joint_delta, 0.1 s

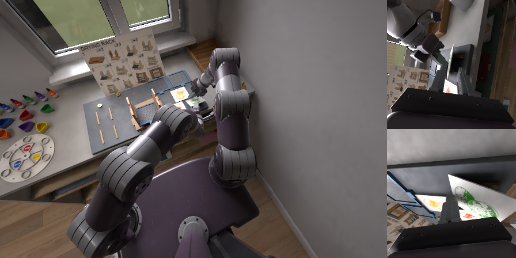R joints 23 64 6 75 -131 -41 23, 566 -281 41, 26 43 -87, -96 -1 -29, 0. L joints -60 56 26 79 40 -49 90, 447 -264 81, 79 -42 -44, -49 0 -87, 29. Torso joints 707. Base. Camera 0 -30 784, 42 -20 -89, -43 -90 0

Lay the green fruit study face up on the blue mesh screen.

R499500500500499500501500 L522528475459493548478500 B500500500
